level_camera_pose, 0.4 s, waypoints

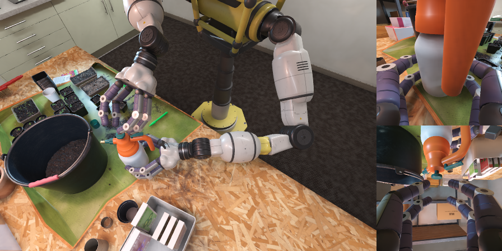R -290 566 408, -43 54 -72, 86 0 -51, 52, tips 29 -38 235, 29 39 235, -29 37 234, -29 -37 234. L -306 835 399, -98 19 -2, -2 0 100, 100, tips 30 64 234, 29 -61 234, -29 -64 234, -29 66 234. Camera 896, -4 82 57, 100 5 0
R428642352457554428586500449052t500500500i500500500m500500500r500500500 L423709350402519498498500600100t500500500i500500500m500500500r500500500

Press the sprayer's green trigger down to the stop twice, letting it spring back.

R435647357457554428586501449051t500499500i500499500m500501500r500499500 L423709350402519498497500600085t500476497i500537493m500537494r500463494
